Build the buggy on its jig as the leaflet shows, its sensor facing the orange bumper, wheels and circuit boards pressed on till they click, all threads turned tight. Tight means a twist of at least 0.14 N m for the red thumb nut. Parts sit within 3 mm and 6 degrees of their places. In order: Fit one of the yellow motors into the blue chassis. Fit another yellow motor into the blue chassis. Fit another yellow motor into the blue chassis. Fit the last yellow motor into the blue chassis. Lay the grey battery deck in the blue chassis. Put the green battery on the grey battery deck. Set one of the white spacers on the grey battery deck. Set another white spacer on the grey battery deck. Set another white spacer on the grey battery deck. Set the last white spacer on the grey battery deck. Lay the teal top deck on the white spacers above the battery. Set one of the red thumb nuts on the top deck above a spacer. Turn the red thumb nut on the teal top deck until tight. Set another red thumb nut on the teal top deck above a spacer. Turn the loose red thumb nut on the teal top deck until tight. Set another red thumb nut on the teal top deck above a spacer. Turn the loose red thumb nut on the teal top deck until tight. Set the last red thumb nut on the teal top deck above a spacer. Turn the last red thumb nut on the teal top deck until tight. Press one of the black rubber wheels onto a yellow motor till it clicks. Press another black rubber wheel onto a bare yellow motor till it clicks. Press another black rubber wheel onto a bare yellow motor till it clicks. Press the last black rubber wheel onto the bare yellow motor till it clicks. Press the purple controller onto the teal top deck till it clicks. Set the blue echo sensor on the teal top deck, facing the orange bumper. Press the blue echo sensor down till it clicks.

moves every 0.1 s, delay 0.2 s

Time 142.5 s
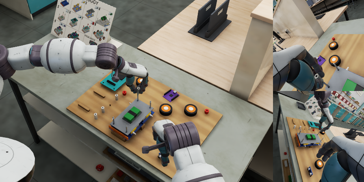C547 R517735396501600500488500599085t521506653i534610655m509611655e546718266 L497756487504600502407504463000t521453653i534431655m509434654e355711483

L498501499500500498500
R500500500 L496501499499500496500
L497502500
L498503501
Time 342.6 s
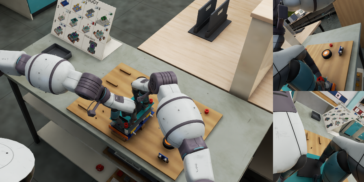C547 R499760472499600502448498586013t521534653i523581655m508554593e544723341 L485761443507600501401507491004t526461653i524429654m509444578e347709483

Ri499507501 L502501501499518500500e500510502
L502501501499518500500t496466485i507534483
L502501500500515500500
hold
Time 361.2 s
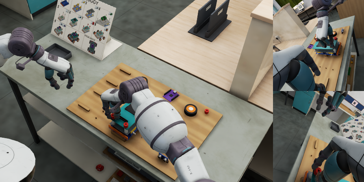C547 R469760455500600498433501574000t513540655i534566655m509555587e544721341 L418737476500600499401500489013t522466653i523419655m509445593e284717465

Rt509510497i494493497
Rt509511497
hold
Rt502500499i498501500
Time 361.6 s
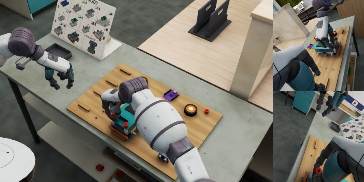C547 R469760455500600498433501574005t519538654i528570656m509555587e544721341 L418737476500600499401500489013t522466653i523419655m509445593e284717465

Rt500497499i499504500
Rt499496499i499505500
Rt496497500i503503500
Rt489501500i509500500
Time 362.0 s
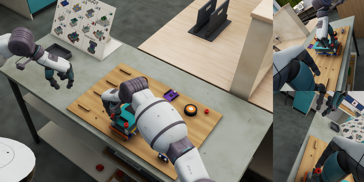C547 R469760455500600498433501574009t524535654i524573656m509555587e544721341 L418737476500600499401500489013t522466653i523419655m509445593e284717465

Rt485506500i514495500
Rt486509500i513492500
Rt494509500i506492499
Rt500510499i498490498
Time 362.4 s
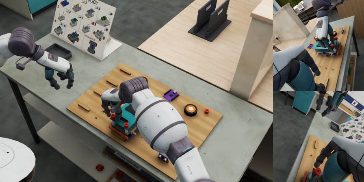C547 R469760455500600498433501574009t513535654i533574656m509555587e544721341 L418737476500600499401500489013t522466653i523419655m509445593e284717465

Rt505512498i494489497
Rt507509499i494492498
hold
Rt507507499i495494498
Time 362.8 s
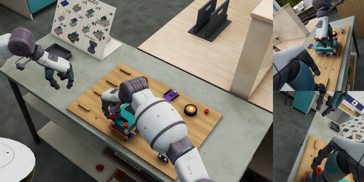C547 R469760455500600498433501574000t511542654i537564655m509555587e544721340 L418737476500600499401500489013t522466653i523419655m509445593e284717465

Rt508507498i495494497
Rt509508497i494494496
Rt510508497
Rt509509497i494492497
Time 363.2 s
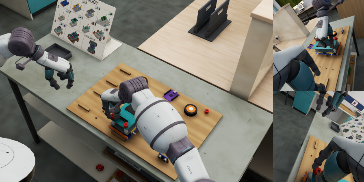C547 R469760455500600498433501574000t513540655i534566656m509555587e544721341 L418737476500600499401500489013t522466653i523419655m509445593e284717465

Rt508510497
Rt507511497i497491497
Rt502500499i498501500
Rt500498499i499503500
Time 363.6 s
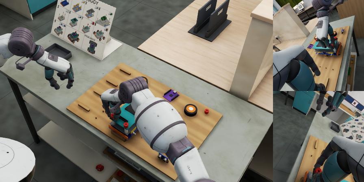C547 R469760455500600498433501574005t522537654i526570656m509555587e544721341 L418737476500600499401500489013t522466653i523419655m509445593e284717465

Rt499496499i499505499
Rt497497499i501504499
Rt491499500i506501500
Rt486504500i512497500
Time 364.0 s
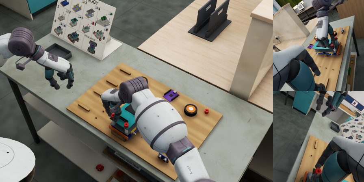C547 R469760455500600498433501574009t524535654i524573656m509555587e544721341 L418737476500600499401500489013t522466653i523419655m509445593e284717465

Rt485508500i514493500
Rt490509500i509492500
Rt498509500i501491499
Rt504512499i495489498
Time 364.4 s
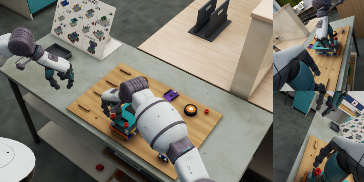C547 R469760455500600498433501574006t511537654i538571655m509555587e544721341 L418737476500600499401500489013t522466653i523419655m509445593e284717465

Rt506513498i493489497
Rt507508499i495494498
hold
Rt508507498i496495497
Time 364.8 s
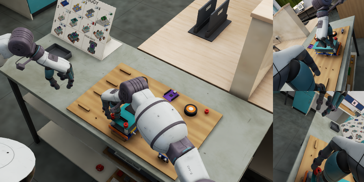C547 R469760455500600498433501574000t512542655i536564655m509555587e544721340 L418737476500600499401500489013t522466653i523419655m509445593e284717465

Rt509507498i495495497
Rt510507497i495495497
Rt510508497i494494497
Rt510510497i495492497
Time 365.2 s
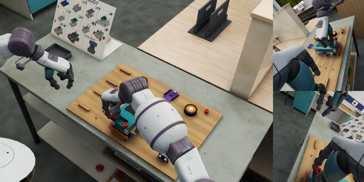C547 R469760455500600498433502574000t514540654i533566655m509555587e544721340 L418737476500600499401500489013t522466653i523419655m509445593e284717465

Ri496491497
Rt506512497
Rt501499499i498502500
Rt500496499i499505500
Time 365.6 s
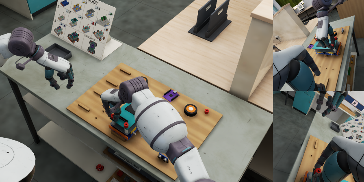C547 R469760455500600498433501574006t522537654i526571656m509555587e544721341 L418737476500600499401500489013t522466653i523419655m509445593e284717465

Rt499496499
Rt494498500i504503500
Rt488502500i510499500
Rt485507500i514494500
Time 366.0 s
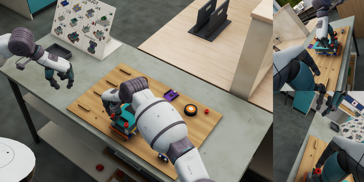C547 R469760455500600498433501574011t523534653i524574656m509555587e544721341 L418737476500600499401500489013t522466653i523419655m509445593e284717465

Rt487508500i512492500
Rt495509500i504491499
Rt501511499i497490498
Rt505513498i493489497
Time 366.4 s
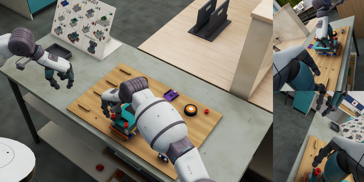C547 R469760455500600498433501574005t510537655i540569656m509555587e544721341 L418737476500600499401500489013t522466653i523419655m509445593e284717465

Rt507508499i495493498
Rt507507499
Rt508507498i496494497
Rt508507498i495494497
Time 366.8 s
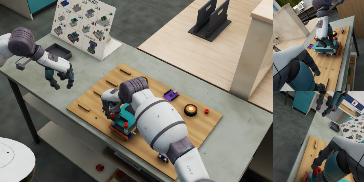C547 R469760455500600498433501574000t511542655i536565656m509555587e544721340 L418737476500600499401500489013t522466653i523419655m509445593e284717465

Rt509508497i494494496
Rt509508497i494493496
Rt509509497i494492497
Rt508510497
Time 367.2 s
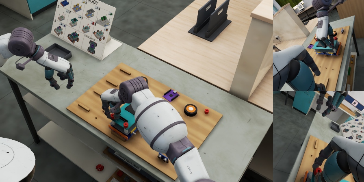C547 R469760455500600498433501574002t516539654i532568656m509555587e544721341 L418737476500600499401500489013t522466653i523419655m509445593e284717465

hold
Rt501500499i498501499
Rt499497499i498504499
Rt499496500i498505500
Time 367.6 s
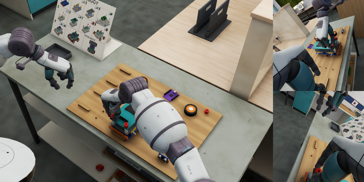C547 R469760455500600498433501574005t524537654i525570656m509555587e544721341 L418737476500600499401500489013t522466653i523419655m509445593e284717465

Rt496497500i501504500
Rt490500500i508500500
Rt485505500i513496500
Rt486508500i514492500
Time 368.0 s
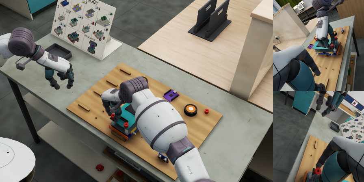C547 R469760455500600498433501574012t523533654i524575656m509555587e544721341 L418737476500600499401500489013t522466653i523419655m509445593e284717465

Rt492509500i507492500
Rt499510499i500491499
Rt504513498i494489497
Rt506512498i494489497
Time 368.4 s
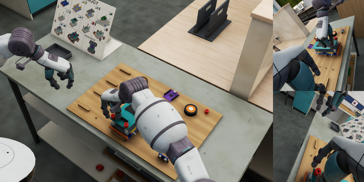C547 R469760455500600498433501574004t510537655i539569656m509555587e544721341 L418737476500600499401500489013t522466653i523419655m509445593e284717465

Rt507507499i496494498
Ri496494498
Rt508507498i495495497
Rt509507498i495495497
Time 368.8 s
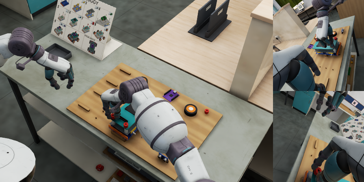C547 R469760455500600498433501574000t512542655i536564655m509555587e544721340 L418737476500600499401500489013t522466653i523419655m509445593e284717465

Rt510508497i495495496
Rt510509497i494494497
Rt510510497i495492497
Ri496491497
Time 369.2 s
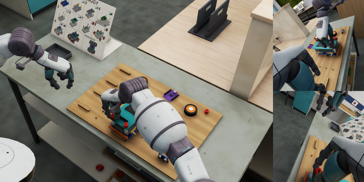C547 R469760455500600498433501574003t516539654i532568655m509555587e544721341 L418737476500600499401500489013t522466653i523419655m509445593e284717465

Rt506511497
Rt501498499i499502500
Rt500496499i499505500
Rt498496499i500505500
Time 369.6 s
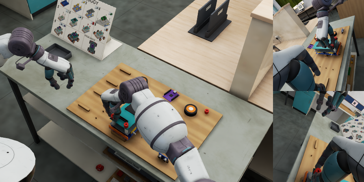C547 R469760455500600498433501574006t524537654i524571656m509555587e544721341 L418737476500600499401500489013t522466653i523419655m509445593e284717465

R500500500t493498500i505502500
Rt486503500i511498500
Rt484507500i514493500
Rt489509500i511492500
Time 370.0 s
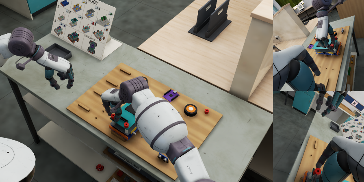C547 R469760455500600498433501574012t520533654i527575656m509555587e544721341 L418737476500600499401500489013t522466653i523419655m509445593e284717465

Rt497509500i503491499
Rt503512499i496490498
Rt506513498i493489497
Rt507508499i495493498
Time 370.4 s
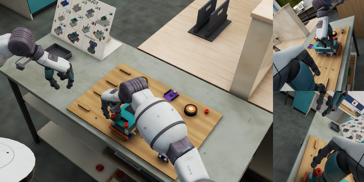C547 R469760455500600498433501574002t510539655i540567656m509555587e544721340 L418737476500600499401500489013t522466653i523419655m509445593e284717465

hold
Rt508507498i496494497
Rt509507498i495494497
Rt509508497i494494496
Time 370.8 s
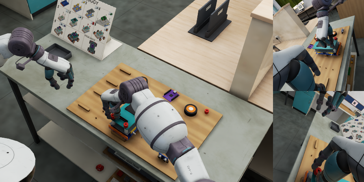C547 R469760455500600498433501574000t512541655i536565656m509555587e544721340 L418737476500600499401500489013t522466653i523419655m509445593e284717465

Rt509508497i494493496
Rt508509496i494492496
Rt508510497
Ri498491497
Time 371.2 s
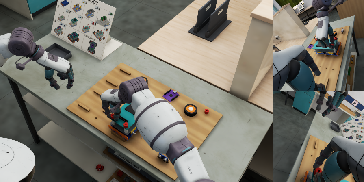C547 R469760455500600498433501574003t518538654i530569656m509555587e544721341 L418737476500600499401500489013t522466653i523419655m509445593e284717465

Rt501500499i498502500
Rt500497499i499505500
Rt499496499i499505500
Rt495498500i503503500
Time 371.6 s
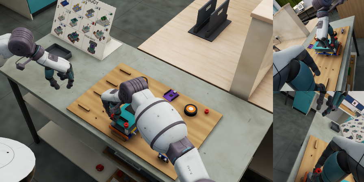C547 R469760455500600498433501574007t524536654i525571655m509555587e544721341 L418737476500600499401500489013t522466653i523419655m509445593e284717465

Rt489501500i509500500
Rt485506500i513495500
Rt486509500i512492500
Rt494509500i506492500
